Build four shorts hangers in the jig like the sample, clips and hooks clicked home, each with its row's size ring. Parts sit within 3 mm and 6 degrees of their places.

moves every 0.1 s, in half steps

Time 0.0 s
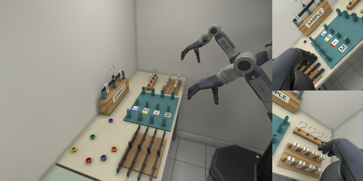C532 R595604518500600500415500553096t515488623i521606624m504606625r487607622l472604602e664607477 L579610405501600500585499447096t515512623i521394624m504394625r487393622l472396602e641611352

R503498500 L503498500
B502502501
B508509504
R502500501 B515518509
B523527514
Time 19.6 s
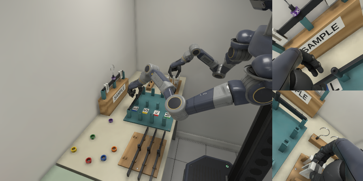C532 R567635516499600499406500535013t515533624i524561626m507561625r490540560l479540554e653630524 L497645470500600500594500465022t515472624i524435625m506435625r490459562l478460556e545608385

R418490432 L501494418r500500502
R415498430e402472512 L502502400r500500502e508526415
R417500431r500501498l500501498 L504502394r500500502l500500502e514526411
R418500432502500501500 L506504393r500501501e523526413
R417498434 L506504393r500501501l501500501e532526415
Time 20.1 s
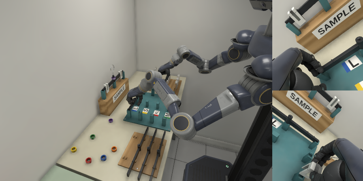C532 R546634500500600500406500535013t515533624i524561626m507561625r490541557l478541552e626622526 L497645447500600501594500465022t515472624i524435625m506435625r490459565l478460559e548615362

R417498434t503519493r499501499 L504504392e536524419
R417498434 L504504392e541522422
R420498434 L504504392e546520426
R419498435 L503504393e549518432
R419498435 L504504394e554516438
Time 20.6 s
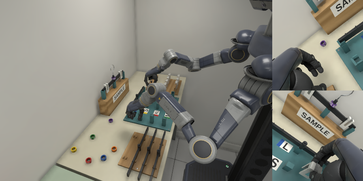C532 R521633480500600500406500535012t516533624i524561626m507561625r490542556l478542551e602613517 L498647414500600501594500465022t515472624i524435625m506435625r490460566l479460559e561622341

R419498435 L504502394499500502500e556514442
R417498437 L506502393e558510446
R419500438 L504506394e557510454
R425498443 L503516399e559512463
R433502449 L506530409e559514473
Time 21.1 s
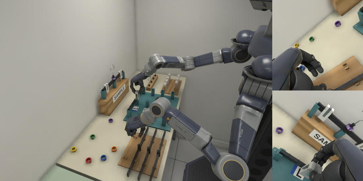C532 R498633462500600500406500535012t516533624i524561626m507561625r490542556l478542551e584603499 L498649385500600500594500465022t515472624i524435625m506435625r490460566l479460559e578626327

R451512465 L504544439
R470522480 L503552471
R487518494 L502534494
hold
R503500503 L502498501
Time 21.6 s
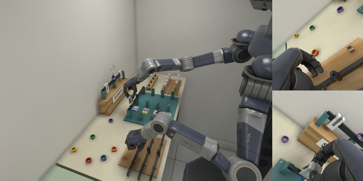C532 R490637456500600500406500535012t516533624i524561626m507561625r490542556l478542551e580600490 L498659377500600500594500465022t515472624i524435625m506435625r490460566l479460559e586630326

L503498500
hold
hold
hold
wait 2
L503498503
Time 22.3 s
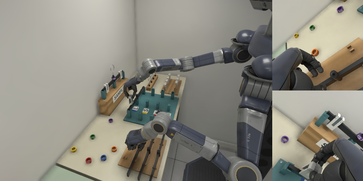C532 R490637456500600500406500535012t516533624i524561626m507561625r490542556l478542551e580601490 L499659377500600500594500465022t515472624i524435625m506435625r490460566l479460559e586630326

R503496503 L505496504
hold
L502498501
hold
L502498501
R504508501
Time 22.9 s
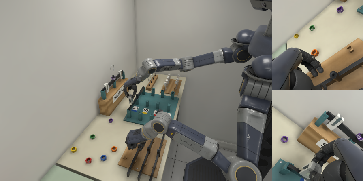C532 R490637456500600500406500535012t516533624i524561626m507561625r490542556l478542551e580600490 L499659377500600500594500465022t515472624i524435625m506435625r490460566l479460559e586630326

R504522498502498504500
R504538498501496506500
R504552501
R503554503
R502546501
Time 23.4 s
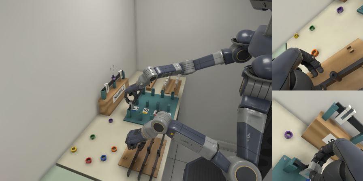C532 R490649456497600500406497533012t516533624i524561626m507561625r490542556l478542551e583607490 L499659377500600500594500465022t515472624i524435625m506435625r490460566l479460559e586630326

R502536501
R504532501
R504530501
R504530501
R504518501
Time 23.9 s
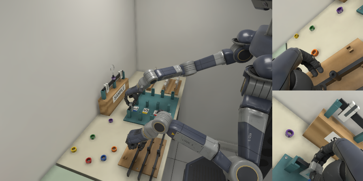C532 R490652456496600500406496533012t515533624i523560625m507560625r490542556l478542551e584609489 L499658377500600500594500465022t515472624i524435625m506435625r490460566l479460559e586630326

R504498501e497494503
R504490501e496490505
R504490501
hold
hold
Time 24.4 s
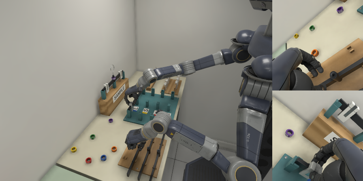C532 R490651456497600500406497533013t516533624i523561626m507561625r490542556l478542551e583607490 L499659377500600500594500465022t515472624i524435625m506435625r490460566l479460559e586630326

hold
hold
R503498500
Rt501515495i499492497m499493497r500501500 L504502501
R503502500t500505499i500497499m500497499 L504518501
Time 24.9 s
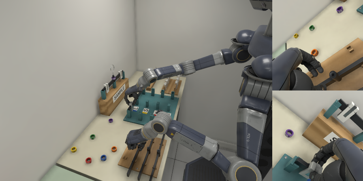C532 R490651456497600500406497533013t516533624i524561625m506561625r490542556l478542551e583607490 L499659377500600500594500465022t515472624i524435625m506435625r490460566l479460559e586630326

R503504500t500499500i500501500m500501500r500499500 L504534501t500495500i500504500m500504500
Rt500498500i500502500m500502500r500499500 L504540501t500494500i500505500m500505500
Rt500497500i500504500m500504500 L504536501i500505500m500505500
Rt500496500i500504500m500504500 L504520501t500495500i500506500m500505500
R504496501t500494500i500507500m500506500r500500503l500499504 Lt500495500i500506500m500505500
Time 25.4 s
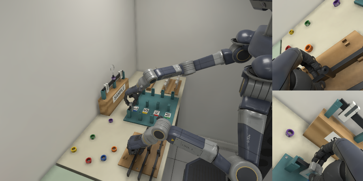C532 R490651456497600500406497533022t515528624i524565626m507565625r490542556l478542551e583608490 L499668377500600500594500465009t515465625i524442626m506441626r490460566l479460559e590634329

R503476503501502498500i500505500m500505500r500499504l500499503 Lt500495500i500506500m500505500
R505458504500502497500r500499508l501498506 Lt500499500i500501500m500506500
R512456510498502496500l500499503 Lt501495499i499503499m500502499
R523466522500502497500l500500503 L503500500t501489496i499505497m500504497r500500498l500500499
R540480536r500500502l500500502 Lt502484494i498508497m500506496r500500497l500500497
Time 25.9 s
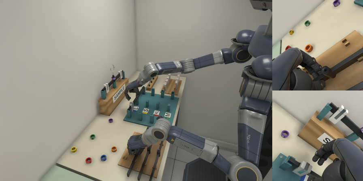C532 R493642459499600500406499535030t515524624i524570626m507569625r490540565l478540557e583605492 L499668377500600500594500465005t515464625i524444625m506444626r490460565l479460559e590634329

R557494547e534522557 L504494501e492492494
R569502560r500500501e546530567 L503472503t501485495m499507497r500500497
R577504567l501500501e556536567 L502444501i499509497r500500497l501499498
R582502571e564536564 L503418500l501499498
R582502571500500497500e569534558 L503404505r500500497l501499498
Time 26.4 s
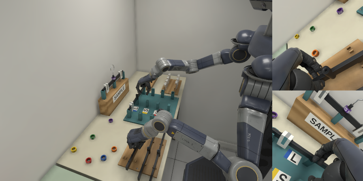C532 R512643476499600500406499535030t515524624i524570626m507569625r490540566l479539559e597614510 L499654377500600500594500465004t515463624i525445626m506444625r490460561l479459555e586629325

R582502571e573532550 L506406524t502485495i498508497l500500498
R580504569e577532545 L510418547r500499497l500500498
R579504571e580530541 L514448574
R581502572e584528533 L516478594r500499498l500499498
R581502572e588526526 L518496601
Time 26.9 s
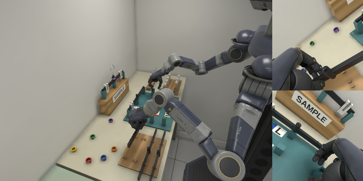C532 R534643495500600500406499535030t515524624i524570626m507569625r490540566l479540559e619623522 L502640395500600500594500465004t515463624i524445626m506444625r490459557l479459552e572622327

R580502569e590524520 L519500602
R580502566e591522513 L519502602r499499499
R579502568e590520504 L518504601
R580502569e591518497 L518502601
R580502569e589516490 L519502599
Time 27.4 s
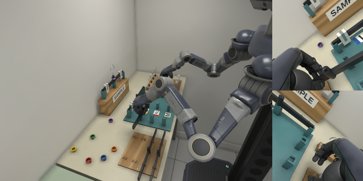C532 R556644514500600500406500535030t515524624i524570626m507569625r490540566l479540559e645629524 L507641423500600500594500465004t515463624i524445626m506444625r490458556l478458551e558620343

R579502568e582514485 L519502599
R577502567e579512480 L518502601
R577504567e574508476 L518502601501500498500
R576508565e567506472 L518502598
R558520549e552512468 L518502598
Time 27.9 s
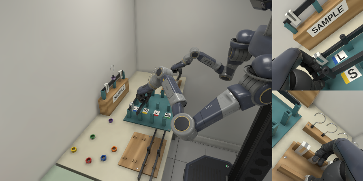C532 R575646531500600500406500535030t515524624i524570626m507569625r490540566l479540559e667633517 L511642448501600500594499465004t515463624i524445626m506444625r490458556l478458551e548615365

R537532531500500500500 L517502595
R517524514 L516502581
L511500561
R503498497 L507498532
hold
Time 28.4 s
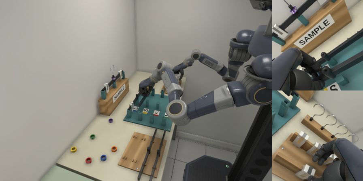C532 R579650536500600500406500535030t515524624i524570626m507569625r490540566l479540559e672635512 L514642468500600500594500465004t515463624i524445626m506444625r490458556l478458551e546612382

hold
hold
hold
hold
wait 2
R499498494 L499500494
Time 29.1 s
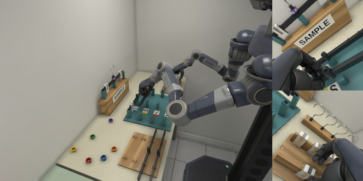C532 R580650536500600500406500535030t515524624i524570626m507569625r490540566l479540559e672635512 L514642468500600500594500465004t515463624i524445626m506444625r490458556l478458551e546612382

hold
hold
hold
L501506496500496503500t503482494i498509497m500508496r500499499
L501514496500494503500t503480492i497510496m500509495
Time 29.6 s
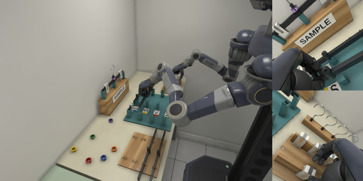C532 R579650535500600500406500535030t515524624i524570626m507569625r490540566l479540559e671635512 L514644467499600500594501467004t515463624i524444626m506444625r490458556l478458551e546613381

L503520497502496501500i497511496
R500502497 L501522498t503480492e503506497
R501514496 L500522497
R501526496t500504500i500495500m500496500 L500520497
R501530498t500505500m500495500 L503518497
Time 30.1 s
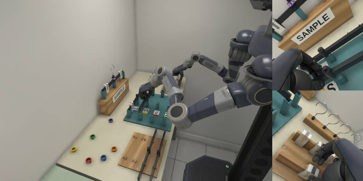C532 R579653535500600500406500535029t515525624i524569626m507569625r490540566l479540559e672637510 L514649467499600501595501468004t515463624i523444626m506444625r490457556l478458551e548615381

R501526498500500500500i500494500m500495500 L503516497
R503514497t500504500i500494500m500495500 L503512500
Rt500504500i500494500m500495500 L502508501
Rt500504500i500494500m500495500 L502506501504500498500
Rt500499500i500499500m500495500 L501508498507500498500t502485495i498508497m500507497
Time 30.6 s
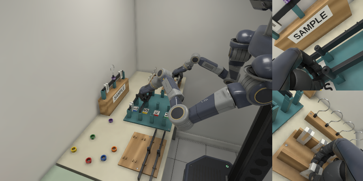C532 R579657535500600500406500535015t515530625i524561626m507561626r490540566l479540559e672638507 L514653468500600502595501468004t515463624i523445626m506444625r490457556l478458551e549617380

Rt500504499i499496499m500498499 L499508494t501495498i500503499m500502499
R501494498t501512496i499493497m499495497r500500498l500500499 L499508494503500500500t500501500i500499500m500499500
R501472498t502520493i498490496m499492495r500500497l500500497 L501504496t500502500i500498500m500498500
R503446497t502520493i498490496 Lt500502500i500496500m500496500
R501422496i498490496m500492496r500500497e488462558 Lt500503500i500495500m500495500
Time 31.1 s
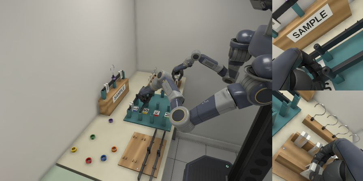C532 R579649535500600500406500535013t515532624i524560625m506560625r490540563l479540556e671636511 L514655467500600504595501468010t515466624i524442626m507441625r490457556l478458551e550618379

R495410491r500500497l501501498e480452571 L501496498t500507500i500492500m500493500r500500503l500501502
R477420471l501501498e461456566 L501476498497502500500t500506500r500501504l501502505
R458440447r500500497l501501498e442466554 L501454496496504499500t500504500r500502507l500501504
R445468431l500500498e431476539 L500450482494504501500r500501504l500501502
R437490422r500501497l500500498e424484525 L499460463494504501500r500500504l501502503
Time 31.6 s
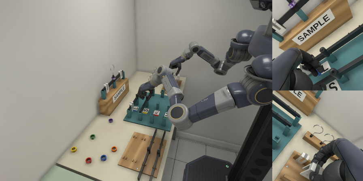C532 R569634523500600500406500535013t515532624i524560625m507560625r490540559l479541553e660626527 L514646465500600500594500465023t514472624i523434626m507435625r490459562l478460555e547615379

R436498418 L499476439r500500502
R437498419r500501498l500501498 L498492421r500500502e507512433
R437498419 L498502405r500500502l500500501e517520418
R434498419 L498504397r500500502e527524411
R436498421r500501499 L497504394500500500500l500499501e536524410
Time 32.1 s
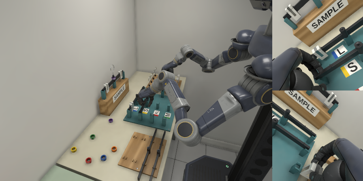C532 R553633504500600500406500535013t515532624i524560625m507560625r490541557l478541551e636622529 L513645444500600500594500465023t514472625i523434626m507435625r490459565l479462558e551619360

R437500419 L497504394r500501501e542522412
R436498421 L497504394l500499501e548520417
R437498422 L497504394e554516423
R437498422 L499504395e560514428
R437498422 L498504397e563512433
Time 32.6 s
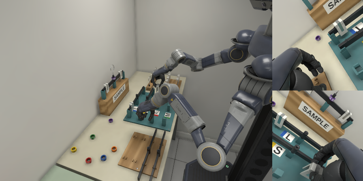C532 R533633480500600500406500535013t515532624i524560625m507560625r490542556l478541551e611616522 L512647412500600500594500465023t514472625i523434626m507435625r490460566l479461559e565624338

R437500422 L498504397e565510440
R436500424 L497504394e567506444
R436498424 L499504395e568504450
R437498422 L498504397e566502458
R444498430 L498516402e567504467
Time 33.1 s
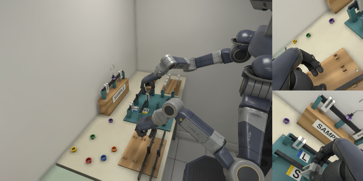C532 R515634458500600500406500535013t515532624i524560625m507560625r490542556l478541551e591609506 L510649383500600500594500465023t514472625i523434626m507435625r490460566l479461559e585626323

R452500439 L499530411e565508478
R465512458 L500546440e551516495
R478522474 L500550474e533518507
R491516490 L502532494499500502500e516512506
L503510500
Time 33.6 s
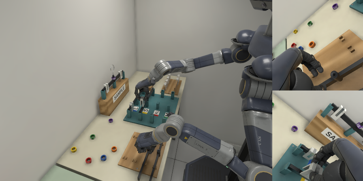C532 R507637449500600500406500535013t515532624i524560625m507560625r490542556l478541551e585606496 L510659372500600500593500464023t514472625i523434626m507435625r490460566l479461559e597630321

hold
hold
R503500500
R502500501
hold
hold
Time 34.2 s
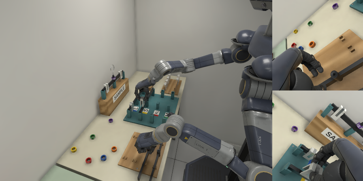C532 R507637449500600500406500535013t515532624i524560625m507560625r490542556l478541551e585606496 L510659372500600500594500465023t514472625i523434626m507435625r490460566l479461559e597630321

hold
hold
R503498503 L503498503
R505498504 L503498505
hold
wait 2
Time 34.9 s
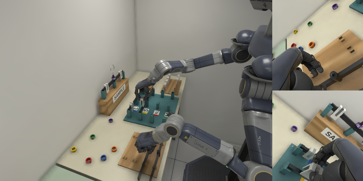C532 R507637450500600500406500535013t515532624i524560625m507560625r490542556l478541551e585606496 L510659373500600500594500465023t514472625i523434626m507435625r490460566l479461559e597630321

R501516498500502500500
R500536497499504502500
R501550498
R502554501
R503548503
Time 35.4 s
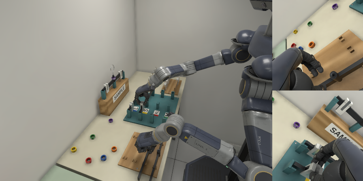C532 R507647449500600499407500536013t515532624i524560625m507560625r490542556l478541551e587611495 L510659373500600500594500465023t514472625i523434626m507435625r490460566l479461559e597630321

R504536501e507510501
R503530500
R503528500 L503498500
R504528501
R504522501
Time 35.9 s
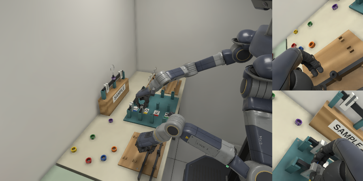C532 R507652449498600499407498536012t515532624i524559625m507559624r490542556l478541551e588613495 L511659372500600500594500465023t514472625i523434626m507435625r490460566l479461559e597630321

R504504501
R504488501
R504486501
hold
hold
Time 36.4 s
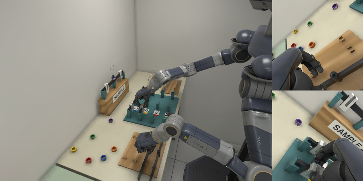C532 R507651449499600499407500536013t515532624i524559625m507560624r490542556l478541551e588613495 L510659372500600500594500465023t514472625i523434626m507435625r490460566l479461559e597630321

hold
hold
R502504501t501515496i499492498m499493498r500501499 L504518501
R503508500t500505499i500497499m500498499r500501500 L507536501t501495500i500506500m500504500
R504506501t500499500i500501500m500501500r500499500 L507540501t501494500i500507500m500505500
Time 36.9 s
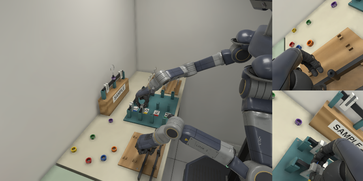C532 R507651449499600499407500536013t515531624i524559625m507560625r490543556l478541551e588613495 L510662372500600500594500465023t515472625i523434626m507435625r490460566l479461559e599631323

Rt500498500i500502500m500502500r500499500 L504534501i500507499m500505500
Rt500497500i500503500m500503500 L504520501t500495500i500507499m500505500
R502496501t500496500i500504500m500504500 Lt500495500i500506500m500505500
R502476501t500495500i500507500m500506500r500499502l500500503 Lt500495500i500503500m500505500
R503456503501498498500r500499506l500499503 Lt500500499i500499500m500505500
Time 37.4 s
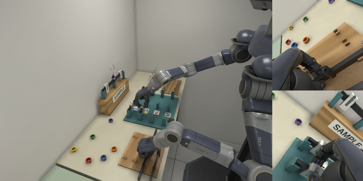C532 R507650449499600499407500536023t515526624i524565625m507565625r490542556l478541551e588612495 L511668372500600500594500465007t515465625i524443626m507443626r490460566l479461559e601633324

R511454509m500504501l501498506 Lt500496498i499504498m500502499
R517462520l500499504e501486521 Lt501490497i499507498m499503498r500500498l500500499
R529478537r500500502l500500503e516500537 Lt501485495i498510497m499506496r500500497l501500497
R542494553500498500500r500500502l500500502e531514547 L503494503t501485495
R553502568e548524558 L503472503r500500497
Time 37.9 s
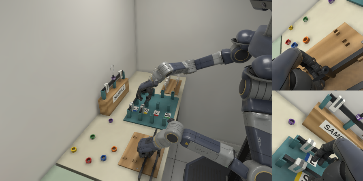C532 R513642457500600500406500535029t515524624i524569625m507569625r491541563l478540557e591611503 L511668373500600500594500465004t515463624i524444626m506444625r490460564l479461557e601633324

R561502577r499500502e558526561 L503446500r500500497l501500498
R566500581r499500502l500500501e565528559 L503420500l501500498
R566500581e570526553 L503406505r500500497l500500498
R564502579e574524549 L506406524r500500497l500500498
R564502579r500500501l501499501e578522544 L511418546
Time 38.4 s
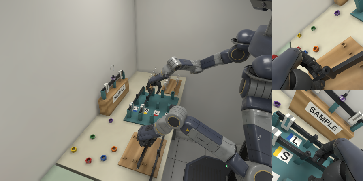C532 R529643478499600500406499535029t515524624i524569625m507569625r490541565l478540559e610619519 L511647374500600500594500465004t515463624i524444626m506444625r490460560l479461554e592626319

R563502581e582520539 L519448571r500499497l500499498
R563502581e585518532 L524478590
R566502581e588516526 L525496599
R566502581e590516517 L525500601r500499499l500499499
R563502581e589512512 L526502600501500498500
